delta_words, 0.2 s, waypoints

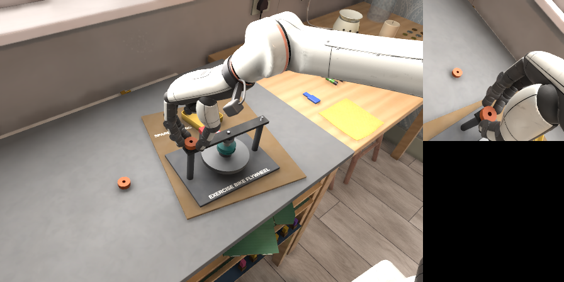R -10 495 501, 0 100 0, -89 0 46, 20, tips 22 42 176, 34 84 178, 9 83 177, -14 60 80, -31 59 72. Base. Camera 641, 5 70 71, 100 -7 0

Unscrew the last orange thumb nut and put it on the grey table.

R up 1 away 1 ccw 13 close 15t501515496i499492497m500494497r499500500l501500500 B500500500
